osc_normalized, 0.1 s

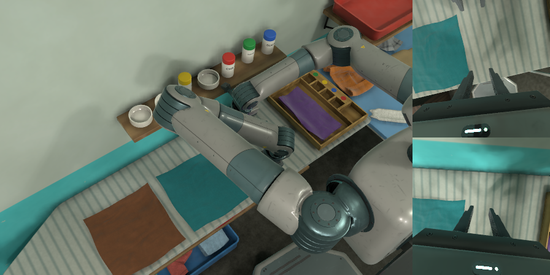R 605 73 75, 21 0 -98, -1 -100 -1, 46. L 412 80 75, 21 0 -98, -3 -100 -1, 47. Base. Camera -93 627 1312, 48 -31 -82, -52 -85 2

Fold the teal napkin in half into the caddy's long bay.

[-0.001, 0.007, 0.000, -0.005, -0.001, 0.000, 0.28, -0.001, 0.007, 0.000, -0.005, -0.001, 0.000, 0.27, -0.036, 0.161, 0.028]
